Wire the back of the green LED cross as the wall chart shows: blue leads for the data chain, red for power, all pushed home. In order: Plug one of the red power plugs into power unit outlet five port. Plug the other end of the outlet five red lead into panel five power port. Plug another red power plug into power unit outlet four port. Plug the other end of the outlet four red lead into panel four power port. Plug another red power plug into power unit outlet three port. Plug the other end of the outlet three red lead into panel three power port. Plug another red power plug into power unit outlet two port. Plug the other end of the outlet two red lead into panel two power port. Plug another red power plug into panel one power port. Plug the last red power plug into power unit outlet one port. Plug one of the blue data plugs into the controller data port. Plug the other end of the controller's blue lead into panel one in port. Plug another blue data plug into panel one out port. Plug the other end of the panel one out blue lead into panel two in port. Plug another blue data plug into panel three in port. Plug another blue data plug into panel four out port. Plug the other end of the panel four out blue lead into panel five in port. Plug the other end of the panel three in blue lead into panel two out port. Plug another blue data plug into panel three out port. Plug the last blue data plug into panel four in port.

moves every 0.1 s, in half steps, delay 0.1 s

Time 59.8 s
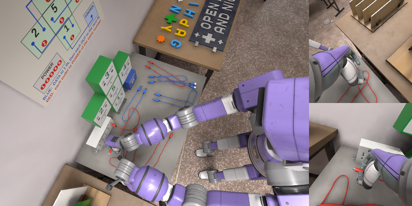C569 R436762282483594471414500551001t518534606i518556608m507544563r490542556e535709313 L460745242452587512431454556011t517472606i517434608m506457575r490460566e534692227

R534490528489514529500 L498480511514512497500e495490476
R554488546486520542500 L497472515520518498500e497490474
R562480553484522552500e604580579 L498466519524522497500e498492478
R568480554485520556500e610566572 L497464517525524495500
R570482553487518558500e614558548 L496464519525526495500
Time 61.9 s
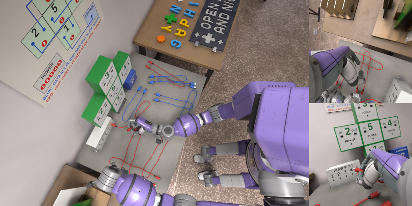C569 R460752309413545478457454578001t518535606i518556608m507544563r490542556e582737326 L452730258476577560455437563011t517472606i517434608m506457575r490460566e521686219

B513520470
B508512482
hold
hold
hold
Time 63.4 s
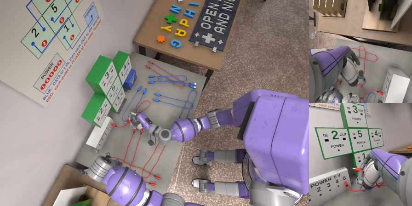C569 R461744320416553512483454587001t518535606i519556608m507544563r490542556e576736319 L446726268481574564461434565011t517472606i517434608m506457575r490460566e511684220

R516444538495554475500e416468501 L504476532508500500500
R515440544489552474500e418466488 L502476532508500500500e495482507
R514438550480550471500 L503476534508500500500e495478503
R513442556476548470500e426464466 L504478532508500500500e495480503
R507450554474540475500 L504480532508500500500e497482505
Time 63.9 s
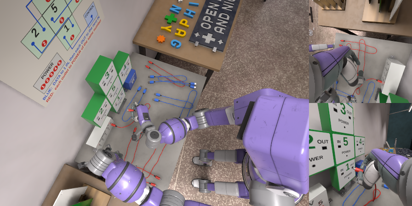C569 R467730331443571541516460590001t518535606i519556608m507544563r490542556e556729317 L447719277481570569462430560011t517472606i517434608m506457575r490460566e510680223

R496460550478534480500 L504484528506500501500e497482505
R476478542485522487500 L502490518e498486502
R458498533493512493500 L500494508502500500500e500490498
R449510529
R447512523e466464505
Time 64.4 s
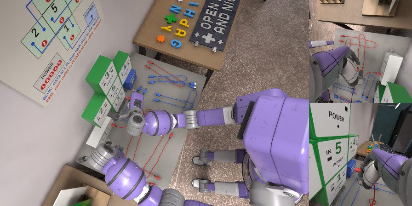C569 R464723343466585540533471590001t518535606i519556608m507544563r490542556e541717313 L448716283480567572462427557011t517472606i517434608m506457575r490460566e509676224

R456510517500500500500e473468506
R472508512
R487504507
hold
hold
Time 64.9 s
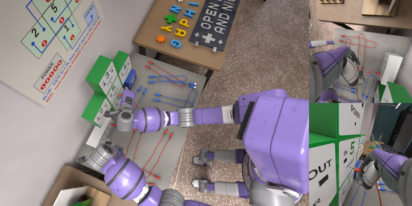C569 R454725347467586540534471590001t518535606i519556608m507544563r490542556e534711313 L448716283480567572462427557011t517472606i517434608m506457575r490460566e509676224

R500500500
R498500500
R495502503498498500500
R489504506498498498500
R485504507
R487502505
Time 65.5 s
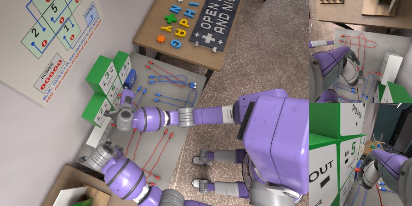C569 R453726348467586539533472590001t518535606i518556608m507544563r490542556e534710313 L448716283480567572462427557011t517472606i517434608m506457575r490460566e509676224

R492500502
hold
hold
hold
R496498499500500500500
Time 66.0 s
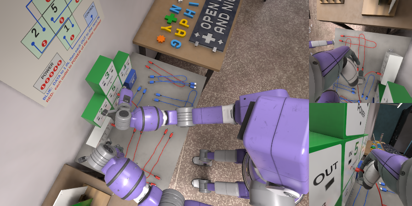C569 R452726349467586539533472590001t517535606i518557608m507544563r490542556e533708313 L448716283480567572462427557011t517472606i517434608m506457575r490460566e509676224

R494496499498502500500t500507497i502491495m500501499r500501500
hold
R496496499
hold
hold
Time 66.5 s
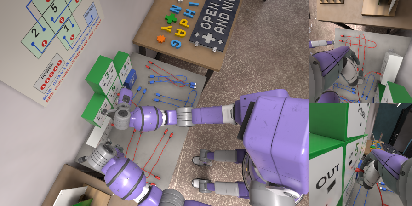C569 R452725349467586538534473590001t516535606i519557608m507545562r490543556e532708313 L448716283480567572462427557011t517472606i517434608m506457575r490460566e509676224

hold
R496498499500500502500t502509496i502489493m500500501
R494498499500502502500t503516492i503484489
R488498500500504502500t504519489i504481486
R484498501500504502500t504520488i503479485
R482498504501506504500
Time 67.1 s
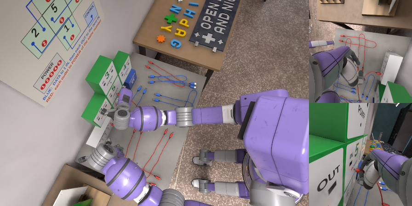C569 R451725349467586539536473589001t516535606i519557608m507545563r490543556e531707312 L448715283480567572462427557011t517472606i517434608m506457575r490460566e509676224

R481498506501506504500i505479485
R480498504501508504500
R482498502501510504500
R482496504500502502500
R485492505500492498500
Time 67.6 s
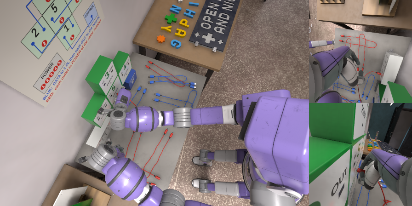C569 R450725349468585542544474586000t513536605i518557608m507545563r490543556e528702310 L449715283480567572462427557011t517472606i517434608m506457575r490460566e509676224

R485494507500486498500
R491500506500486498500
R491502504500496500500
R490502502500506502500
hold
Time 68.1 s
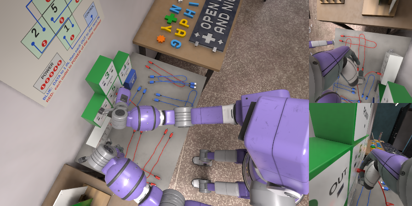C569 R449725349467586539538474589000t513536605i518557609m507545563r490543556e529704312 L449715283480567572462427557011t517472606i517434608m506457575r490460566e509676224

R490500502
R490500502500500500500
hold
hold
hold
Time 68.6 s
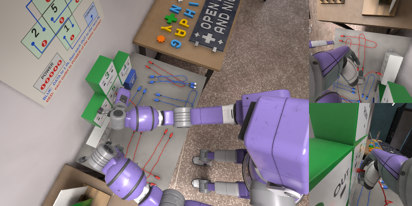C569 R449725349467585541541474588000t513536605i518557609m507545563r490543556e528702311 L448715283480567572462427557011t517472606i517434608m506457575r490460566e509676224

R490500502500498500500
R496500501500494498500
R502500500500488498500
R504500499
hold
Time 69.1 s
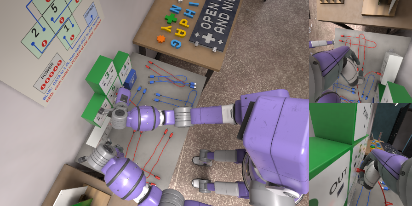C569 R449725349466586539536474589000t514536606i518557609m507545563r490543556e530705312 L448716283480567572462427557011t517472606i517434608m506457575r490460566e509676224

hold
Rt504516491i504484489
Rt501506497i501494497
Rt500499500i500501500
Rt500498500
R500502500t500498500i500502500
Rt500497500i500502499
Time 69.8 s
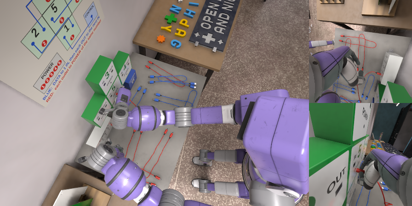C569 R449725349466586539536474590002t515534606i518558609m507545563r490543556e530705312 L448716283480567572462427557011t517472606i517434608m506457575r490460566e509676224

Rt500494501i499507499m500499502r500499501
Rt501492501i499509499m500499505r500499505
Rt502496501i499506500m500498507r500497507
Rt502500500i500502500m500499507r500498507
R502498500m500500506r500499505
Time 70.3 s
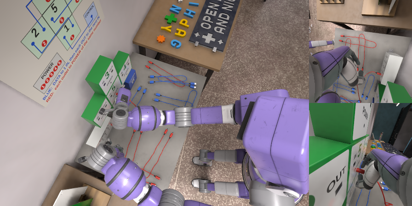C569 R449725349466586539536474590014t516526607i517567608m507544568r490542560e530706312 L448716283480567572462427557011t517472606i517434608m506457575r490460566e509676224

R509490494500498498500i500499500
R520478486502498498500r500500502
R534470477502498500500
R549466472502498500500
R565468468
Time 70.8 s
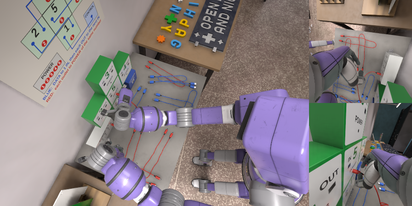C569 R453721346466586539534473590012t517528606i517566608m507544574r490540566e533709312 L448716283480567572462427557011t517472606i517434608m506457575r490460566e509676224

R578472464502500498500
R584476463e545550469
R585480465500500500500e550550445 L502502498500502500500
R573490467501496504500e550546455 L507510494496514501500
R554500473502490508500 L514518489492526502500
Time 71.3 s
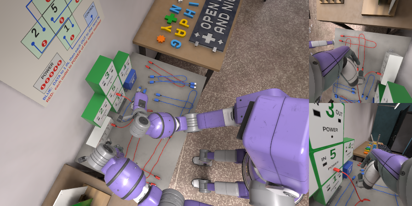C569 R473714337466586538533473590012t517528606i517566608m507544574r490540566e544721307 L448716283481567572462427557011t517472606i517434608m506457575r490460566e509676224

R529512480500484512500 L522530485489542504500
R511518485501482516500 L525534481487552507500
R501524484500480518500 L528540478487558507500
R501524484500478518500 L528540478487558509500
R501522485498478519500 L531538480488558513500
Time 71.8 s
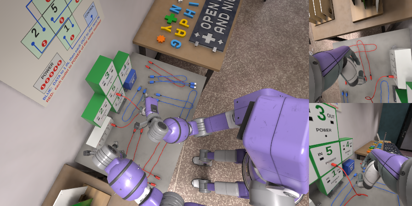C569 R480717331450580533523476594012t517528606i517566608m507544574r490540566e557730306 L455724279505573568491433573011t517472606i517434608m506457575r490460566e510680221

R501522485498476519500 L530540478489560515500
R501522485498478519500 L529538480493558514500
R501522485497480517500e547514531 L525536481494554511500
R500516490496486513500e533506540 L520528486496542509500
R499510494498490509500e519502533 L513518491497528507500
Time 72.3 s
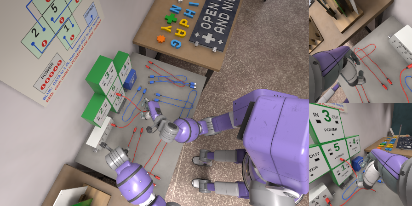C569 R479722327433571520507480598012t517528606i517566608m507544574r490540566e570736310 L463734273528581552537441571011t517472606i517434608m506457575r490460566e511688211

Re509502516 L507508494499512504500
R502502498498498500500 L504504497500504502500
hold
hold
hold
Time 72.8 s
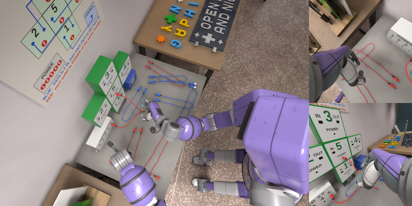C569 R479723326429569515503482598012t517528606i517566608m507544574r490540566e573736314 L465736271531582547548443566011t517472606i517434608m506457575r490460566e512690208

B500497499
B501491498
B502485496
R499502504 B503479495
B503474493
B503470492
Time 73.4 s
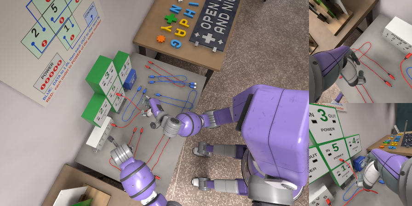C569 R480723332429569516504482598012t517528606i517566608m507544574r490540566e573736320 L465736278532582547549443566011t517472606i517434608m506457575r490460566e511690215

B504466491
B504464491
L498500502 B504464491
B504464490
B504464490
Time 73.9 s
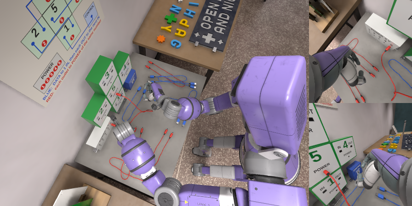C569 R482724354430569518507482598012t517528606i517566608m507544574r490540566e575736339 L466736301533582546551443565011t517472606i517434608m506457575r490460566e510690235

B504467491
B503470492
B503474493
B502479495
B502484496
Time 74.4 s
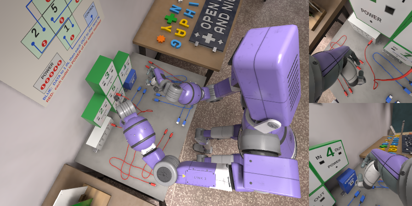C569 R486724375430569520510482598012t517528606i517566608m507544574r490540566e578736356 L468736322535582545553443563011t517472606i517434608m506457575r490460566e509690255

B501490497
hold
hold
L499500496500502502500
R500504498498498500500e502500508 L499508496499510506500
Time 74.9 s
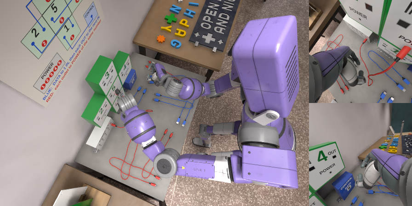C569 R487723381431569521511482598012t517528606i517566608m507544574r490540566e579736361 L468736328535582545554443562011t517472606i517434608m506457575r490460566e509690261

R499510496494494499500e506498517 L500516492500522512500
R497516495490490500500e508498521 L501524485502532518500
R496518491488490500500e512498520 L500530482502540522500
R498522490487488498500e513500516 L498534478505544524500
R498520490487488498500 L498532480509546523500
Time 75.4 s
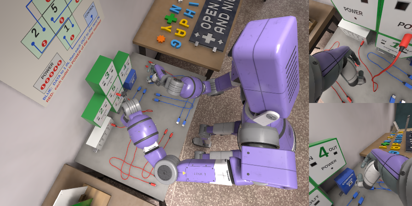C569 R486727379430570513506488599012t517528606i517566608m507544574r490540566e581736365 L468741324534586538573451548011t517472606i517434608m506457575r490460566e510693254

R498522492487488498500 L500536478511548524500
R496520491487488498500 L500532480513546524500
R496520491487488498500 L498532480517546521500
R496520491487488496500 L498534478520548518500
R498518492489488496500 L497538474522546520500
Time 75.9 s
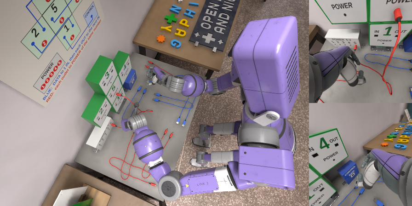C569 R485732376430572497495499600012t517528606i517566608m507544574r490540566e584736366 L467750319530590533594466508011t517472606i517434608m506457575r490460566e515698239

R498514492491490498500 L496538470523542522500
R499510496494494499500 L496544462526536527500e536518438
R500506498 L496542458528528529500
R500504498498498500500 L496536462523518524500
L494524473518510517500
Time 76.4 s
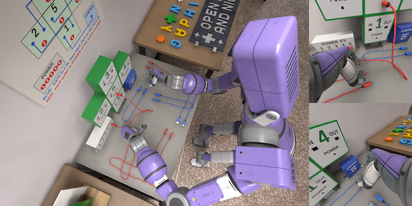C569 R485735374432572487488506599012t517528606i517566608m507544574r490540566e586736367 L466760311523588541594490468011t517472606i517434608m506457575r490460566e523703224

L497512486
hold
hold
hold
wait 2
R500500502 L501500504
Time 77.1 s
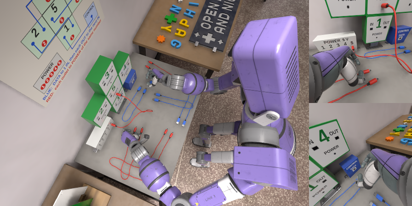C569 R485736374432572486487507599012t517528606i517566608m507544574r490540566e586736367 L466763307519586547593500464011t517472606i517434608m506457575r490460566e526705220

hold
hold
hold
L502518508500500502500
L502534518
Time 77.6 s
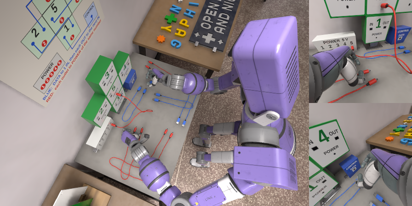C569 R485736374432572486487507599012t517528606i517566608m507544574r490540566e586736367 L466763308519586547593500464011t517472606i517434608m506457575r490460566e526705220

L502544522
L498536521
L496532519
L491520514
L488512511
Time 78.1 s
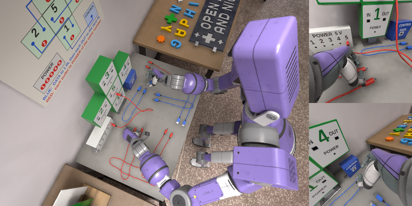C569 R485736374432572486487507599012t517528606i517566608m507544574r490540566e586736367 L465773313518586547593500463011t517472606i517434608m506457575r490460566e526709227

L487506507
L490504502
Lt500501500i500499500
hold
hold
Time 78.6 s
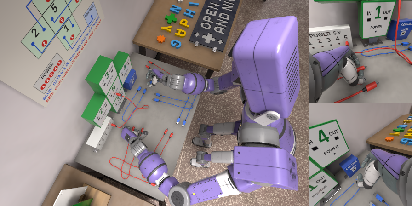C569 R485736374432572486487507599012t517528606i517566608m507544574r490540566e586736367 L463774314518586547593500463011t518472606i518435607m506457575r490460566e525710230

L500502500t499500501
Lt499495501i500504501
hold
Li500505500
Lt500497500i501505500
Li501505500
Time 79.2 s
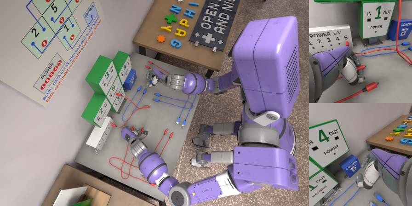C569 R485736374432572486487507599012t517528606i517566608m507544574r490540566e586736367 L463774314518586547593500464006t518469607i518439608m506457575r490460566e525710230

Lt499498500i500505500
Lt499501499i500502499
Lt500496498i501505498m500500498r500500498
Lt500492496i501508496m500500497r500500497
Lt500491496i501509495m500500497
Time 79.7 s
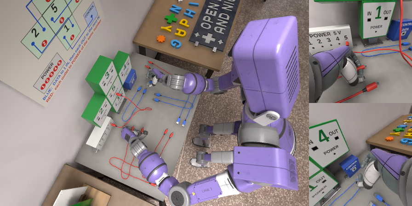C569 R485736374432572486487507599012t517528606i517566608m507544574r490540566e586736367 L463774314518586547593500464003t518468606i519443608m506457574r490460566e525710230

Lm500500497r500500497
Lt501492497i502508496m500500497r500500497
L504494497m500500497
L507482496m500500497r500500497
L511466496t501493497i501507496m500500497
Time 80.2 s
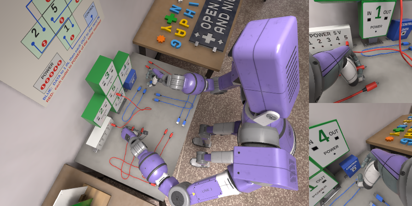C569 R485736374432572486487507599012t517528606i517566608m507544574r490540566e586736367 L464774314518586547593500464001t518466606i519444608m507457569r490460561e525710230

L515454493t500496498i500506497m500500497r500499497
L515456493i499505498m500500497
R498500500 L511468496i500506497r500499498e498486480
L506482499i501505498m500499498r500499499
Lr500499499
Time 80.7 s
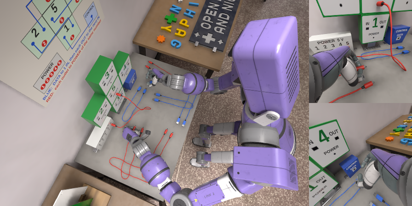C569 R485736374432572486487507599012t517528606i517566608m507544574r490540566e586736367 L467764313518586547593500464001t517466606i518443608m507456565r490459557e526707223

Lm500499500
hold
hold
R500500500500500498500 L499482494502496498500
R500500498 L497460486502494498500
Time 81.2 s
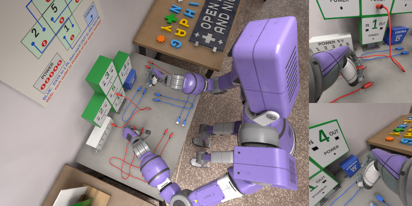C569 R485736374432572486487507599012t517528606i517566608m507544574r490540566e586736367 L467763313518586547593500464002t517466606i519443609m507455564r490458557e526706223

R499500496498498498500 L495440476502492498500
R499502496498498498500 L495430475501490496500
R500500498497498496500 L494424473501488496500i501506497
R500500498 L495424475501488496500t501495498i501507496
R498500498497498496500 L495424475501488496500t501496498i501506497m500500499r500499500
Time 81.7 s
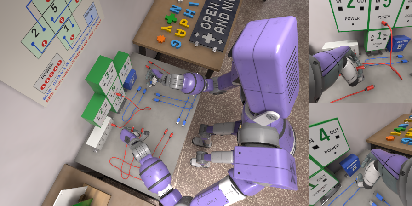C569 R484736373434573484486509599012t517528606i517566608m507544574r490540566e585736367 L466748307516585550596498471002t517466606i519443609m507455564r490458557e526701216

R497500496 L494422473501488496500i501505497e495462475
R499500496498498498500 L494424473501490496500i501506497e495460475
R499500496497498496500 L494422473501490496500i501505497
L495424475501488496500m500500501
R498500498497500496500 L493422475502488498500
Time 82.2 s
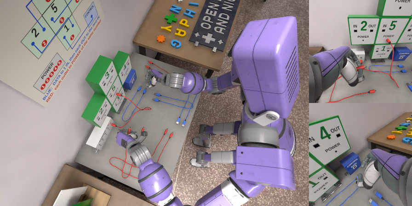C569 R484736372436574481485511598012t517528606i517566608m507544574r490540566e584736367 L464728300514584552598495482002t517466606i518443608m507455563r490457557e526692209

R499502496497498496500 L494424473502488498500r500501501
L495424475501490496500
R500500498498498498500 L494422473501488496500
R498500498497498496500 L495424475501488496500
R497502496 L494424473502488498500e498464488
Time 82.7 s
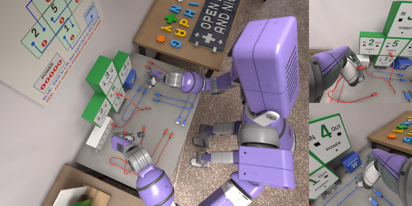C569 R484736372438575479484514598012t517528606i517566608m507544574r490540566e582736367 L463707293510583555599492493002t517466606i519443608m507455564r490458557e525684205

R497502496497498496500 L494424473502490498500e496462491
R499500496 L495424475503490495500e495464495
R500500498497498496500 L494422473503488495500
R499500496 L494422473502488498500
R497502496497498496500 L494426473502488498500
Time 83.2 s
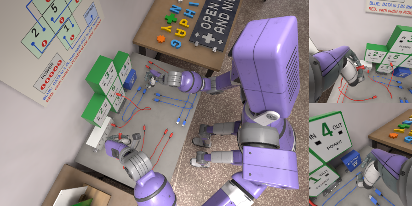C569 R484736371440577476482516597012t517528606i517566608m507544574r490540566e581735367 L461687286507581558599490503002t517466606i519443608m507455564r490458557e524675203

L493424475502488498500
R500500498498498498500 L495424475501488496500
R499500496497498496500 L495424475501488496500
L495424475504488497500
R497500496499498496500 L495422475504488497500
